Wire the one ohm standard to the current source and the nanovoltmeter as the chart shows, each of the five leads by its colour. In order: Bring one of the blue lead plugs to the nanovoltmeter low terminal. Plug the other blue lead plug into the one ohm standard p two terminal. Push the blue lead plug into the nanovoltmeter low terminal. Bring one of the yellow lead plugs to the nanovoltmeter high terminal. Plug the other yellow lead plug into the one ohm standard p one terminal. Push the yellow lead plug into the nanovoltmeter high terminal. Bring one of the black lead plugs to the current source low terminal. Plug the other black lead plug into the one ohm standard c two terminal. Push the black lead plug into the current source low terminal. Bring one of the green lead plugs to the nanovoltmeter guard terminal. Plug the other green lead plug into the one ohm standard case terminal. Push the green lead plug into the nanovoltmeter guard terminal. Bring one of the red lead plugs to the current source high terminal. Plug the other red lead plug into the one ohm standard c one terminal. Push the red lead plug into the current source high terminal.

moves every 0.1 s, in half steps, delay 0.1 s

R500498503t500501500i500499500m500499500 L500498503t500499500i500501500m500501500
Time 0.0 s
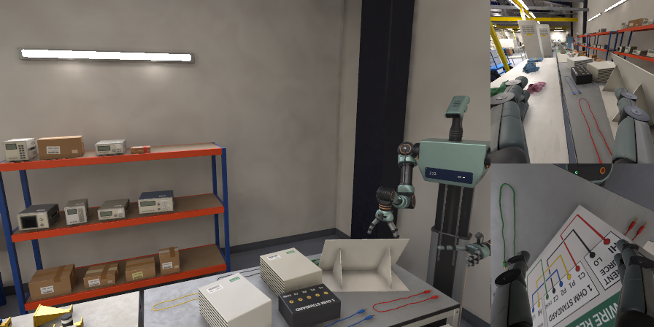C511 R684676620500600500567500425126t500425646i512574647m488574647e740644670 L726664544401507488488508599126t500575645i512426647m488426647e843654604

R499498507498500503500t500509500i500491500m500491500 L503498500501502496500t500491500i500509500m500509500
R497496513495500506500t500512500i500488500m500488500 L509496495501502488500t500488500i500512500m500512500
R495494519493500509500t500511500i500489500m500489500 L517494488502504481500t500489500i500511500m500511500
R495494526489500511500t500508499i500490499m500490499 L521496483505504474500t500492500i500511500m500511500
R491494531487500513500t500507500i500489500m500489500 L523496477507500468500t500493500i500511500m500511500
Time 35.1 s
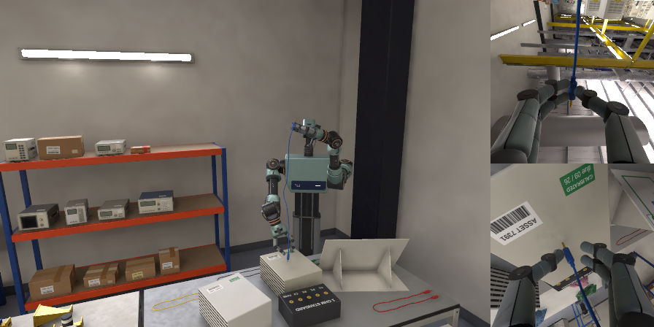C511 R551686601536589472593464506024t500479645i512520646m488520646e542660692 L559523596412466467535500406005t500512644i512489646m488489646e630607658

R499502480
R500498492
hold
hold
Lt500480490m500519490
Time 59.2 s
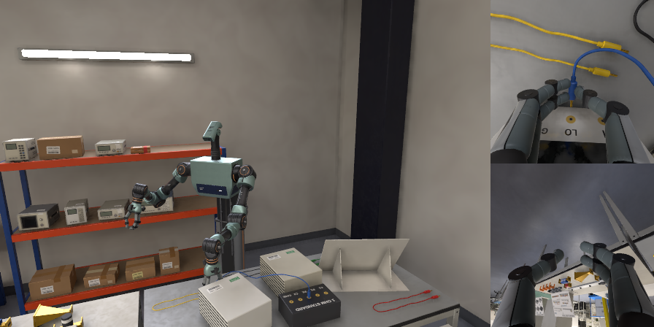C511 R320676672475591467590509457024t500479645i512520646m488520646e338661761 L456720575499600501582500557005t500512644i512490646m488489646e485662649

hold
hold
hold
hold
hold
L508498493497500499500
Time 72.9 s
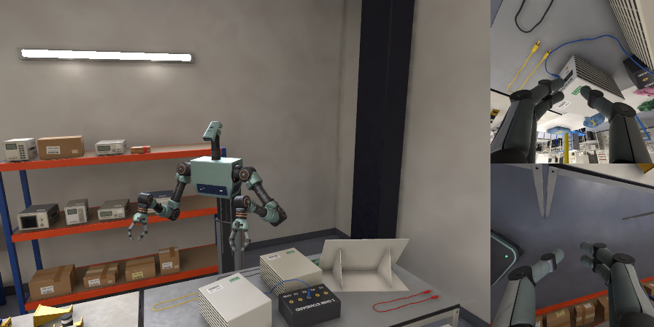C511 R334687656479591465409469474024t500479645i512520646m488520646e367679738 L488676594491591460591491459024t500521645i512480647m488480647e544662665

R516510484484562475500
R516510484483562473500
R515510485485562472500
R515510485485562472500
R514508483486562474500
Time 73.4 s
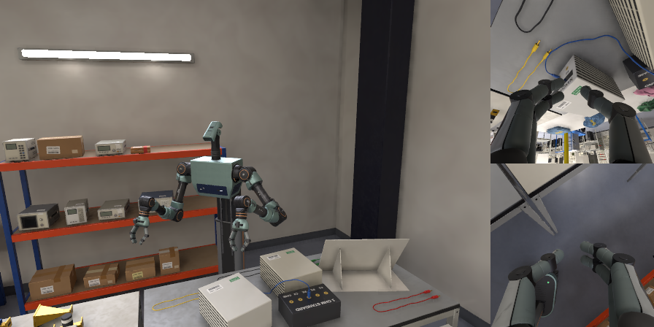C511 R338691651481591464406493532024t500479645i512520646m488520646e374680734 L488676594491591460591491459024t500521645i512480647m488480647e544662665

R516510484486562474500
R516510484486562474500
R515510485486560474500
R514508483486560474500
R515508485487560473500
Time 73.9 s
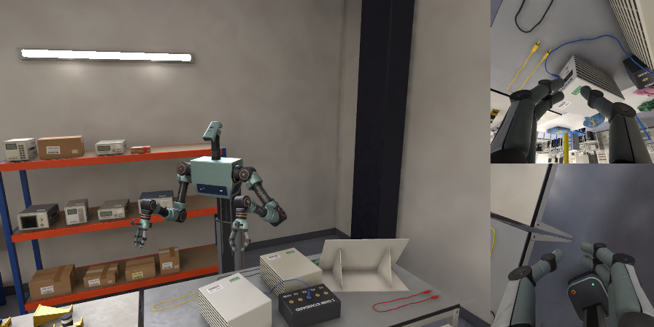C511 R342694646482591462440521578024t500479645i512520646m488520646e381681731 L488676594491591460591491459024t500521645i512480647m488480647e544662665

R516510484486562471500
R516510484486562474500
R514508488488550479500
R509504491491536484500
R504502495495520491500
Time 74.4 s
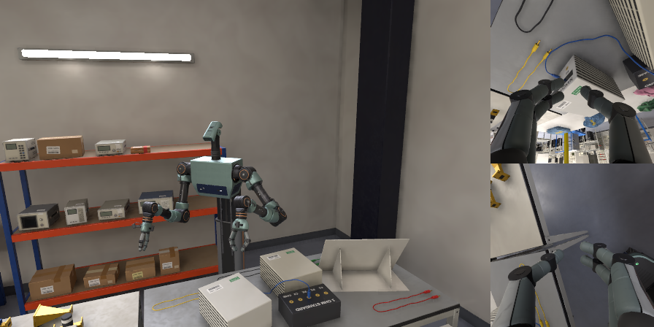C511 R347696641483590461495539592024t500479645i512520646m488520646e386681728 L488676594491591460591491459024t500521645i512480647m488480647e544662665

R501500502498506496500
hold
hold
hold
hold
R498498501
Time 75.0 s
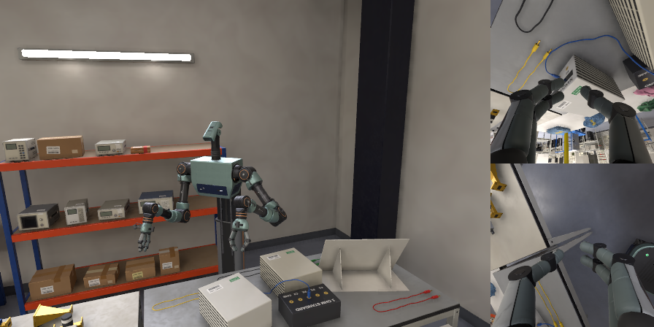C511 R347697640484590460505541591024t500479645i512520646m488520646e387681727 L488676594491591460591491459024t500521645i512480647m488480647e544662665

R497500499
L497496504
hold
hold
L502498504
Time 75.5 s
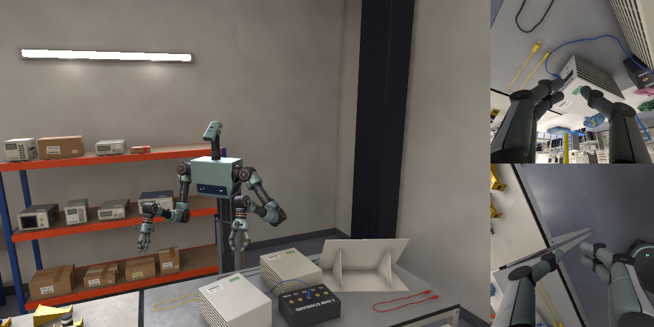C511 R347697640484590460505541591024t500479645i512520646m488520646e387681727 L488676594491591460591491459024t500521645i512480647m488480647e544662665

B500503504
R501498502 B499509514
B497518528
B495527542
B494536554
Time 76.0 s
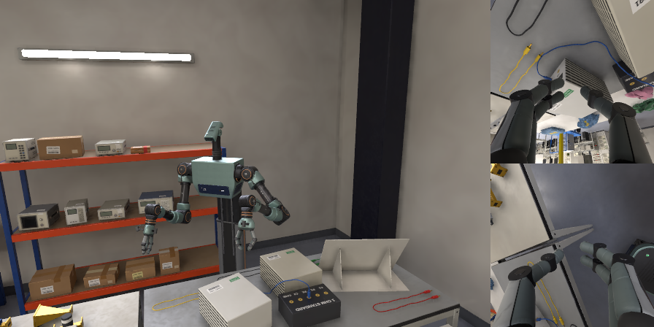C511 R357698632487590459500541591024t500479645i512520646m488520646e391681723 L500675595494591459593491464024t500521645i512480647m488480647e551662667

B492542563
B491545569
B490547573
B490547574
B491544569
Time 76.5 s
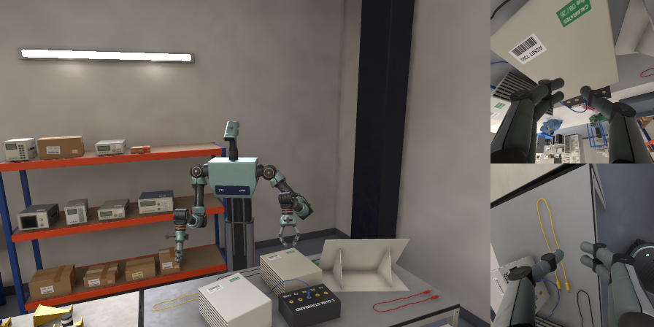C511 R413697607497590457477541588024t500479645i512520646m488520646e421681704 L561676606503591459599491489024t500521645i512480647m488480647e589662688

B492540563
B493535555
B495528543
R494498502 B497518528
B499509515
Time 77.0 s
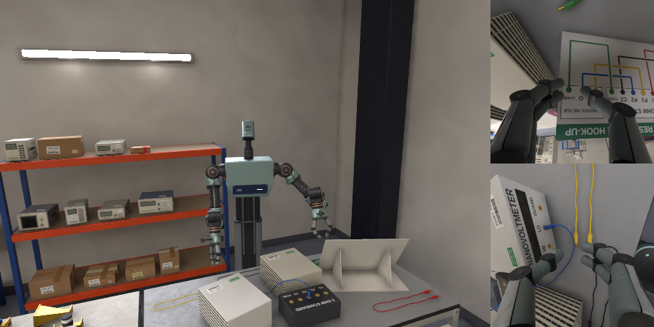C511 R461697598505590457459541582024t500479645i512520646m488520646e450681694 L606676627511591460599492509024t500521645i512480647m488480647e618662715

hold
hold
hold
hold
hold
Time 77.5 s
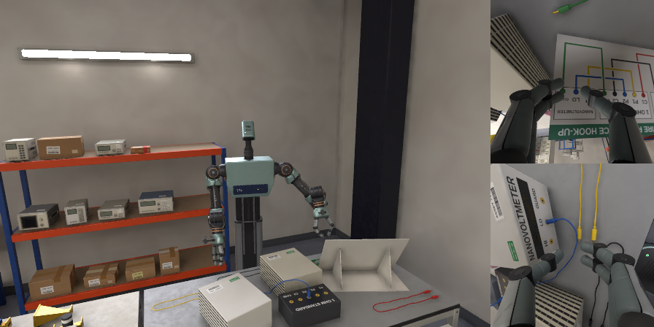C511 R462697597506590458458541581024t500479645i512520646m488520646e454681693 L607676628512591461599491510024t500521645i512480647m488480647e621662718

hold
hold
hold
hold
R494534498526502503500
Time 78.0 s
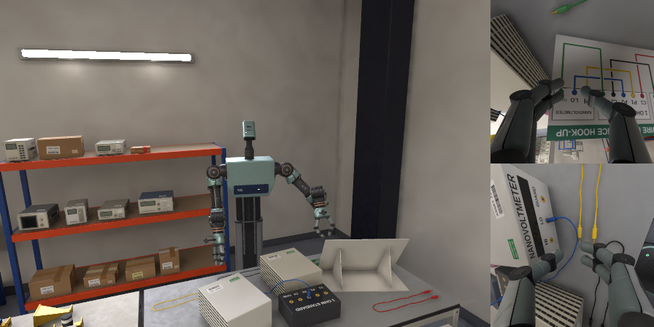C511 R463697597506590458458541581024t500479645i512520646m488520646e454681693 L608676629512591461599491510024t500521645i512480647m488480647e621662718

R492566496554502507500
R492576496560502507500
R492568498552502505500
R494538502530500503500
R496510506
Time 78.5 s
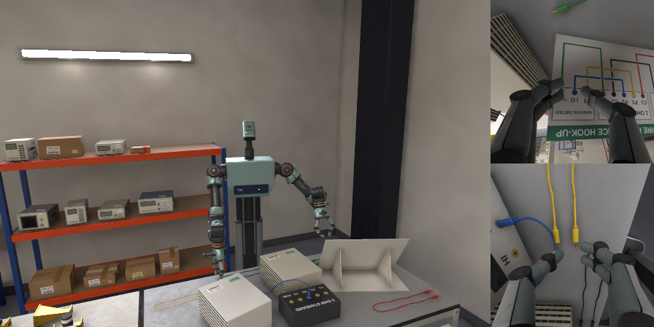C511 R462714597500600499459501591024t500479645i512520646m488520646e453673677 L608676628512591461599491510024t500521645i512480647m488480647e621662718

hold
hold
hold
hold
R498500498
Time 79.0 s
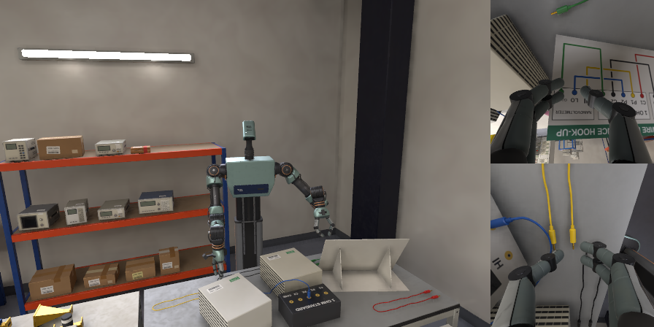C511 R461714598500600500458500591024t500479645i512520646m488520646e453672675 L608676629512591461599491510024t500521645i512480647m488480647e621662718

hold
R498498502
hold
hold
hold
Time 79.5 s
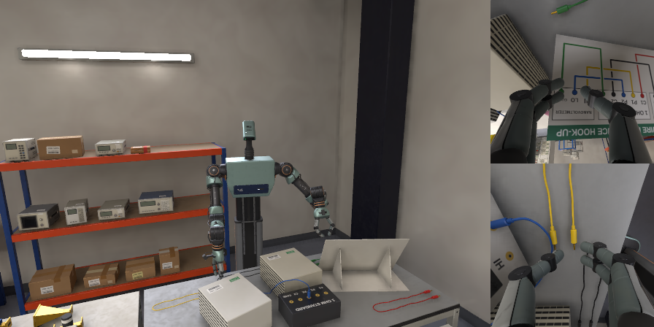C511 R461714597500600500458500591024t500479645i512520646m488520646e453672675 L608676629512591461599491510024t500521645i512480647m488480647e621662718

R490520502
R484542502500502500500
R484552504
R490550502
R496540502
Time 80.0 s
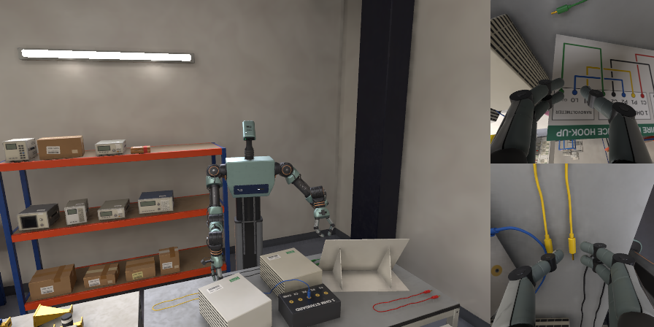C511 R459723597500600500459500591024t500479645i512520646m488520646e451673676 L608676629512591461599491510024t500521645i512480647m488480647e621662718

R500526502
R500516502
R500512502
hold
hold
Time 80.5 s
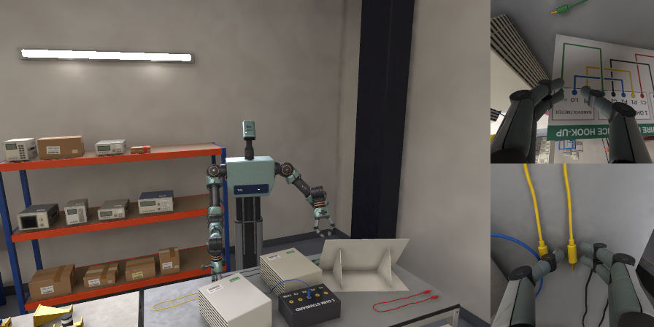C511 R459729597500600500459500591024t500479645i512520646m488520646e451673677 L608676629512591460599491510024t500521645i512480647m488480647e621662718

hold
Rt500503500i500496500m500497500
Rt500504500m500496500
Ri500496500m500496500
Rt500504500i500496500m500496500
Rt500504500i500496500m500496500
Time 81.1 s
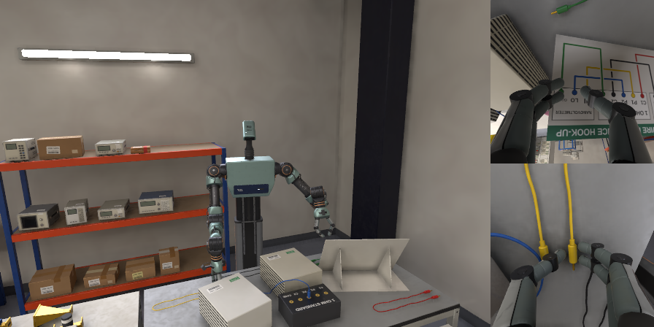C511 R459729597500600500459500591017t500482645i512516646m488517646e451673676 L608676629512591461599491510024t500521645i512480647m488480647e621662718

Rt500504500i500496500m500496500
Rt500504500i500496500m500496500
Rt500504500i500496500m500496500
Rt500499500i500501500m500496500
R498504504t500509496i500494497m500494497
Rt500518491i500487494m500487494
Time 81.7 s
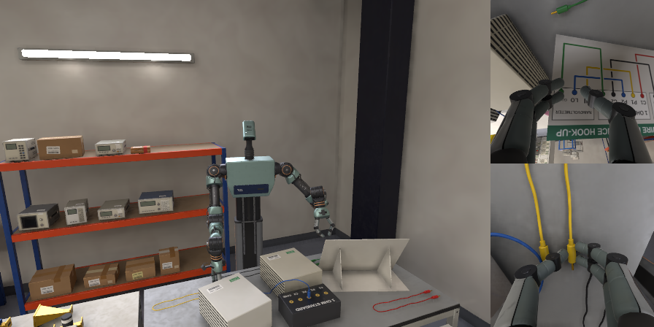C511 R459729597500600500459500591010t500485646i512512647m488512647e451673677 L608676629512591461599491510024t500521645i512480647m488480647e621662718

Rt500526486i500481491m500482491
R498502504
Rt500523488
Rt500522488
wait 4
R498496504
R498486504
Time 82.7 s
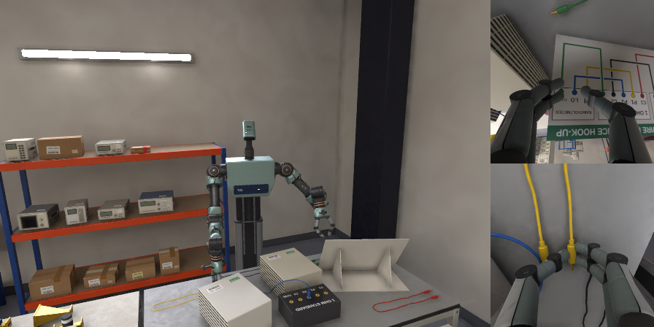C511 R459729597500600500459500591006t500488644i512511646m488511646e451673677 L608676629512591461599491510024t500521645i512480647m488480647e621662718

R498466502
R498454502
R500466502
R500488502
hold
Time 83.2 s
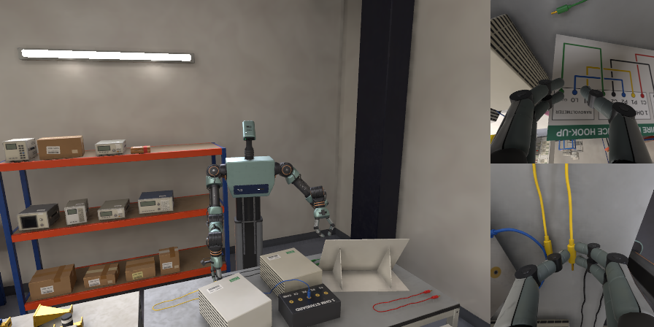C511 R459722597500600500459500591006t500488644i512511646m488511646e451673676 L608676629512591461599491510024t500521645i512480647m488480647e621662718

hold
R498498502
hold
R498496504
hold
R498498504
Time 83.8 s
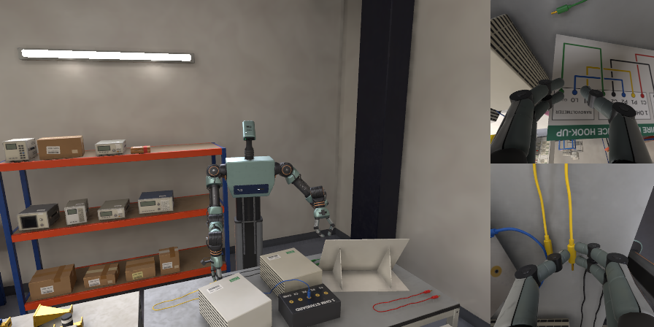C511 R459722597500600500459500591006t500488644i512511646m488511646e451673676 L608676629512591461599491510024t500521645i512480647m488480647e621662718

hold
hold
hold
R498490500498492502500
R498482498496482502500
R500474498494472504500
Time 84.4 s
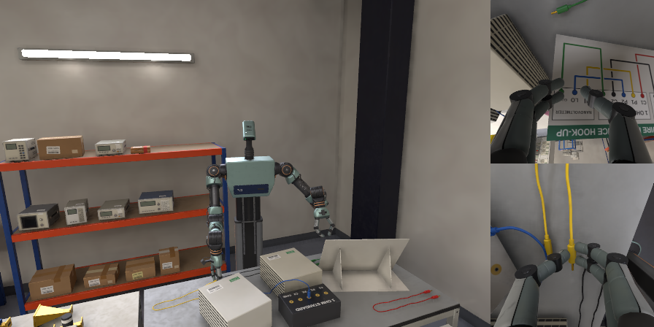C511 R458721597499600499455501589006t500488644i512511646m488511646e451673677 L608676629512591461599491510024t500521645i512480647m488480647e621662718

R498470498492468506500
R496466496492466506500
R496462496494464508500
R496462498494466508500
R496460498492464510500
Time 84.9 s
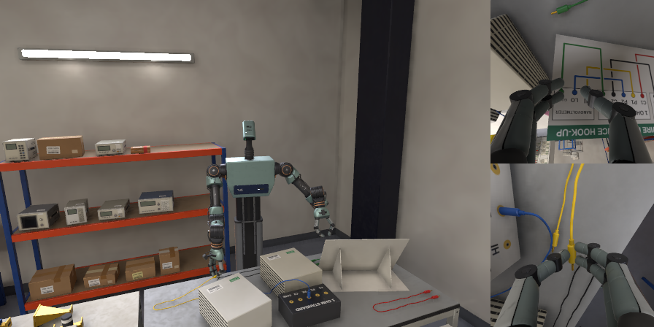C511 R458712596495600492430502572006t500488644i512511646m488511646e453673678 L608676629512591461599491510024t500521645i512480647m488480647e621662718

R496452496490456512500
R496444494490448514500
R494434494488442516500
R494426492486436520500
R494422492485432524500
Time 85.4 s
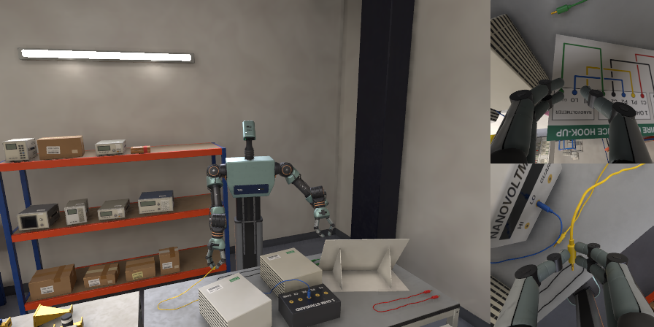C511 R457697594490597478405498532006t500488644i512511646m488511646e456674679 L608676629512591461599491510024t500521645i512480647m488480647e621662718

R494420492485432526500
R492414492485432528500
R492414494485436530500t500521489i500481491m500482491
R494408494485436534500
R496406494485436536500
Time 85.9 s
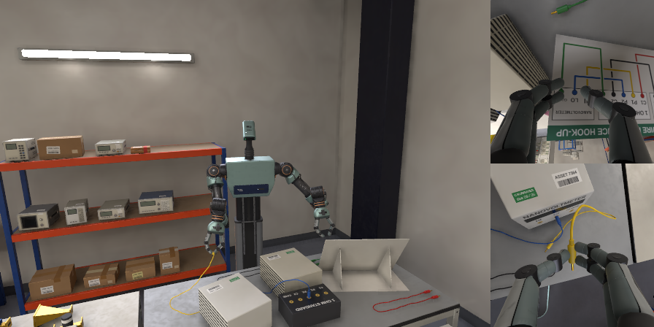C511 R456675591486589457407473474006t500488644i512511646m488511646e459673678 L608676629512591461599491510024t500521645i512480647m488480647e621662718

R494408494483438536500
R494404494483440540500
R494406494483444542500
R496400494481442544500
R496404496481446546500
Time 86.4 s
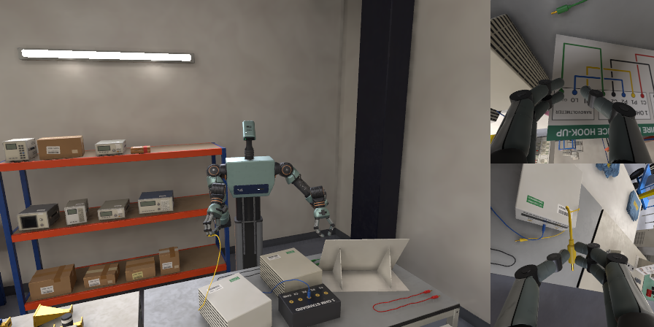C511 R455649588486575436450439439006t500488644i512511646m488511646e462669673 L608676629512591461599491510024t500521645i512480647m488480647e621662718

R496404496481448548500
R496404494479448549500
R496406496479452549500
R498404498479454553500
R500406498477454555500
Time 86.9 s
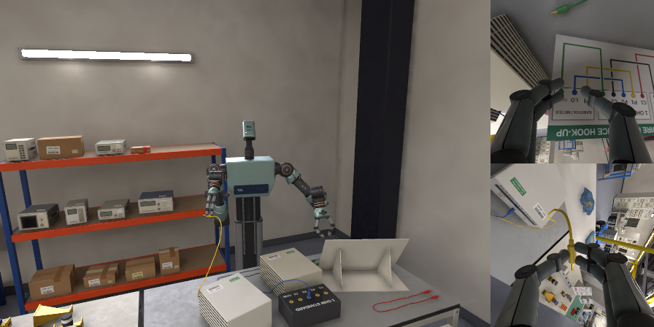C511 R455623586491556418512419443006t500488644i512511646m488511646e461664666 L608676629512591461599491510024t500521645i512480647m488480647e621662718

R500408498477456555500
R500408500477458555500
R500406502475462557500
R500406502475464557500
R502398502475466557500
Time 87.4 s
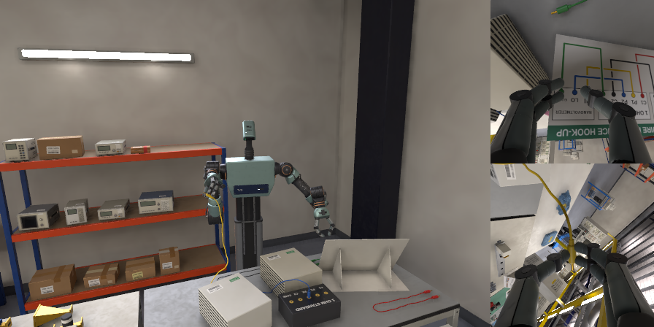C511 R456598585502534406570432477006t500488644i512511645m488511646e453656658 L608676629512591461599491510024t500521645i512480647m488480647e621662718

R500396504475470551500
R500392506479472543500
R502396508483476536500
R510400514483478530500
R521406521481476526500
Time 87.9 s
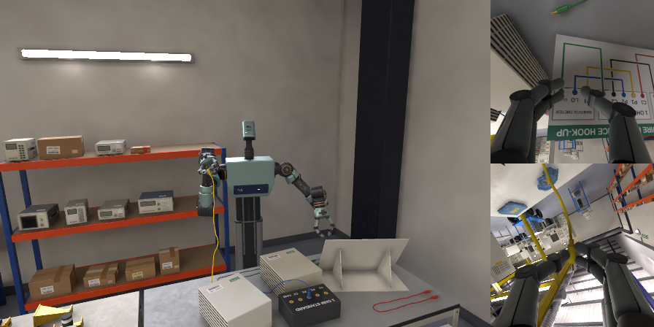C511 R457570585516519403594466509006t500488644i512511645m488511646e442640647 L608676629512591461599491510024t500521645i512480647m488480647e621662718

R533412527479472523500
R541416529479468521500
R547414521482466520500
R550408513482464518500
R552410505484466510500
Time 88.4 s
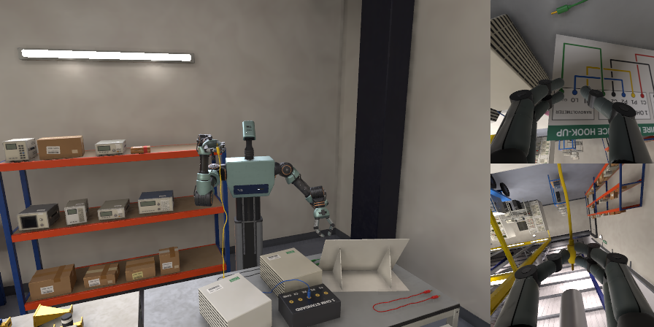C511 R468546591540508409592490539006t500488644i512511645m488511646e440622641 L608676629512591461599491510024t500521645i512480647m488480647e621662718

R556410501488470504500
R564418504488470496500
R576428510486466490500 L498498502
R588444514486462486500 L484494494498504508500
R598456514488460486500 L464492483496510516500
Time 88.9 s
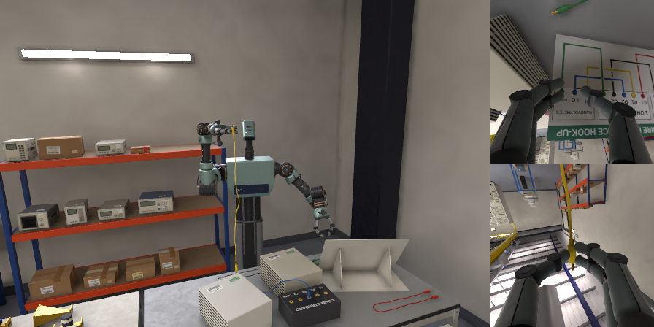C511 R487524592565497424575495566006t500488644i512511645m488511646e447606639 L608676628511591460599492510024t500521645i512480647m488480647e621662718

R604466511490456488500 L447488471493516524500
R608472507490454488500 L435486462491520530500
R606480505492454488500 L431484460493520532500
R604490503494454488500 L427482462495520532500
R584504498492462490500 L431484468489520532500
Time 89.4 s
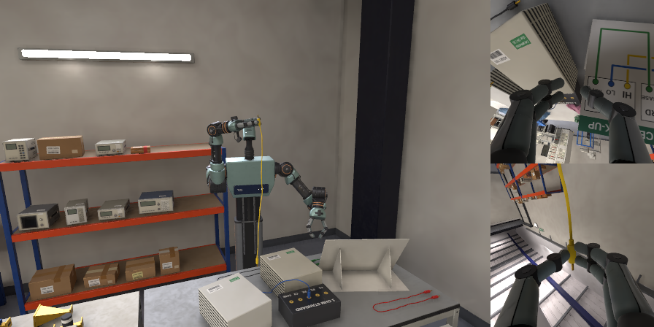C511 R517517595589483458541494591006t500488644i512511645m488511646e460603640 L592673619482588456598517494024t500521645i512480647m488480647e615665711

R568510494490470490500 L435488474481522534500
R560506494488476488500 L438486480475520535500
R556496495488478490500 L446482483475516531500
R558494497492478490500 L450482481490516518500
R556496501496478492500 L456486481506518500500
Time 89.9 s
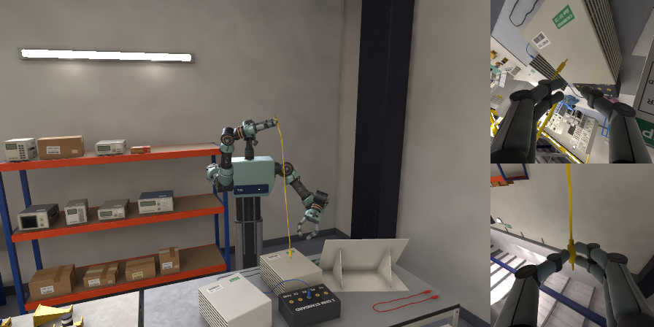C511 R536517593595472485516500599006t500488644i512511645m488511646e469602642 L575669612451570448587541472024t500521645i512480647m488480647e612667710

R554508503498480492500 L458484485516518488500
R546516505500482494500 L464480493518516484500
R530524509502486496500 L472480501516512486500
R514524514 L478480507514508490500
R504516512 L488486508508504494500
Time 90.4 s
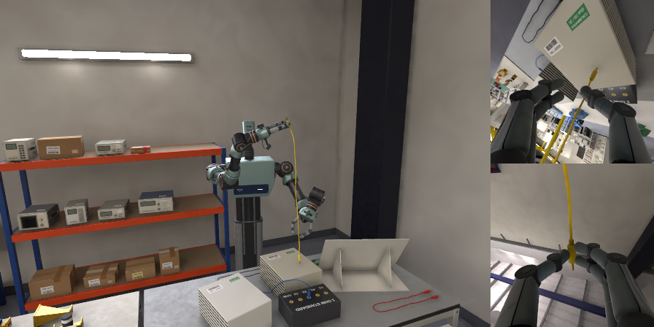C511 R549522594594467500500500600006t500488644i512511645m488511646e475599644 L566665609451580466586538465024t500521645i512480647m488480647e595669692

hold
L498498504
hold
hold
hold
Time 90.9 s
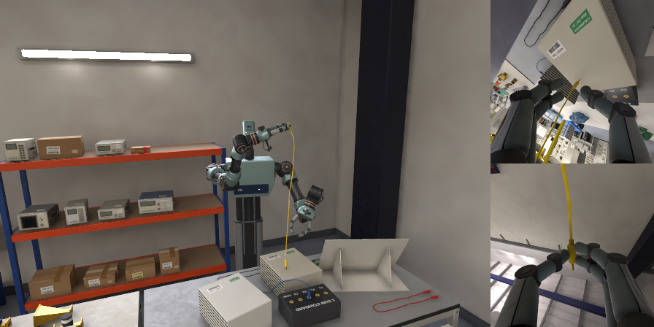C511 R549523594594467500500500600006t500488644i512511645m488511646e476602644 L565664610452582468586537465024t500521645i512480647m488480647e592668688

L498498502
hold
hold
R496498504
hold
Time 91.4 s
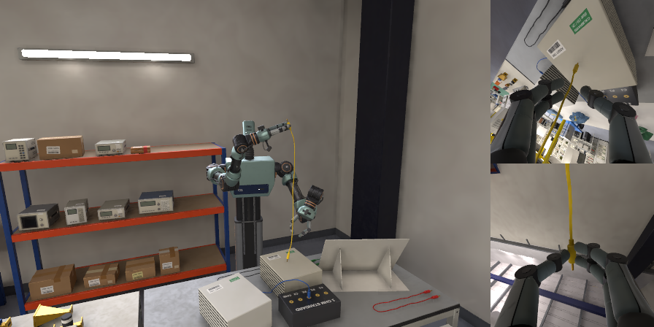C511 R549523594594467500500500600006t500488644i512511645m488511646e476602644 L565664609452582468586537465024t500521645i512480647m488480647e592668688

hold
hold
hold
hold
hold
